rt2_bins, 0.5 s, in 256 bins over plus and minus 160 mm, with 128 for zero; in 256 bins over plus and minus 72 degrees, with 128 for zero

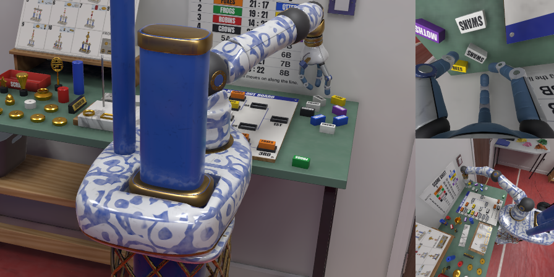R 712 -211 60, 14 -14 -98, 71 71 0, 45, tips 0 -60 147, 14 8 147, -14 8 147. Base. Camera -1262 -358 764, 88 23 -43, 27 -96 4

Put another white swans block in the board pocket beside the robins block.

0 128 128 120 128 128 128 174 128 128 128 128 128 128 128 128 128 128 128 128
